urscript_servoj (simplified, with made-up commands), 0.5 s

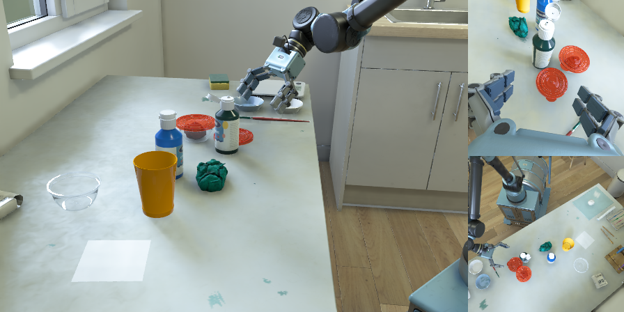R joints 4 20 125 45 92 86, 893 138 95, 0 71 -70, 100 1 1, 120. Camera 11 938 498, 70 -57 -43, -63 -78 2
servoj([0.0662, 0.3549, 2.1823, 0.7940, 1.6051, 1.5036])
rq_move(0)

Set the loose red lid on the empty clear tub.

servoj([0.0627, 0.4025, 2.1771, 0.7846, 1.5767, 1.5422])
